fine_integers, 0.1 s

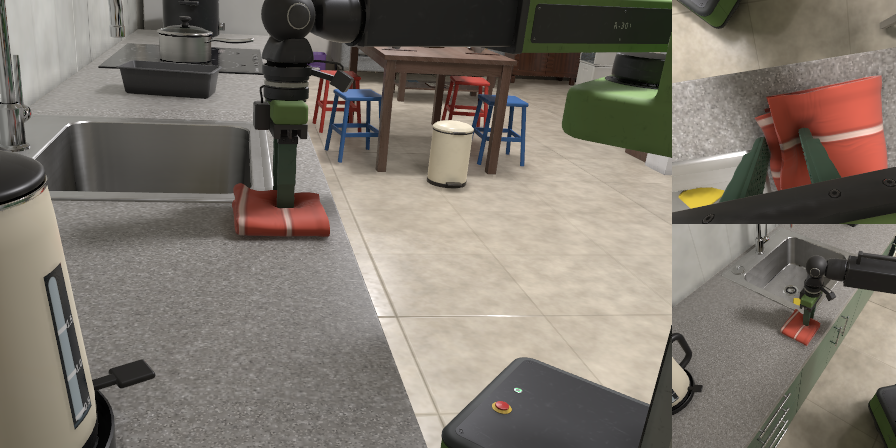R 357 712 933, -3 2 -100, -76 65 4, 37. Camera -272 1434 1261, 55 -75 -36, -79 -61 6
35692,71183,93330,12986,-28382,-539,3684

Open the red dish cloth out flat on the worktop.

35614,71270,93716,12994,-28393,-499,3698
